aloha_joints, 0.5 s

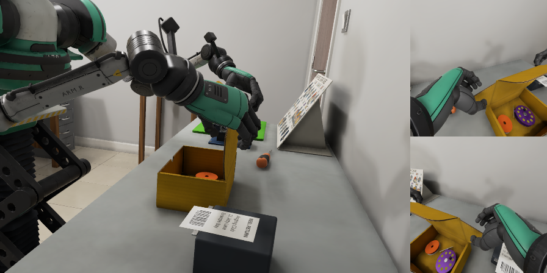R joints 49 39 -22 91 75 -63 20, 618 -159 198, -2 64 -76, 98 17 12, 34, tips 15 23 124, 21 73 125, 4 73 125, -13 71 122, -27 74 109. L joints 45 44 -26 103 66 -56 37, 598 138 197, 6 -64 -77, -99 6 -13, 36, tips 15 -23 124, 21 -73 125, 4 -73 125, -12 -72 122, -27 -74 109. Torso joints 213. Base. Camera 714 -755 344, -22 94 -26, 97 24 8
[0.792, 0.772, -0.461, 1.797, 1.158, -0.986, 0.654, 0.37, 0.015, -0.023, 0.124, 0.021, -0.073, 0.125, 0.004, -0.073, 0.125, -0.012, -0.072, 0.122, -0.027, -0.074, 0.109, 0.854, 0.679, -0.387, 1.589, 1.315, -1.100, 0.357, 0.36, 0.015, 0.023, 0.124, 0.021, 0.073, 0.125, 0.004, 0.073, 0.125, -0.013, 0.071, 0.122, -0.027, 0.074, 0.109, 0.213, 0.000, 0.000, 0.000]

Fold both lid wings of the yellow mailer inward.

[0.776, 0.741, -0.488, 1.790, 1.111, -0.956, 0.668, 0.27, 0.015, -0.027, 0.124, 0.021, -0.070, 0.125, 0.004, -0.069, 0.125, -0.012, -0.068, 0.122, -0.027, -0.070, 0.109, 0.826, 0.658, -0.408, 1.594, 1.284, -1.063, 0.363, 0.24, 0.015, 0.028, 0.124, 0.021, 0.069, 0.125, 0.004, 0.067, 0.125, -0.013, 0.068, 0.122, -0.028, 0.070, 0.109, 0.213, 0.000, 0.000, 0.000]
